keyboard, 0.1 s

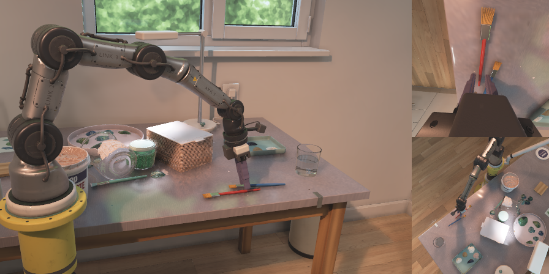R 137 506 996, 25 97 8, -31 0 95, 22. Camera 541, 1 34 94, 100 -4 0

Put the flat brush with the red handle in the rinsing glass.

> d1 f6 w1
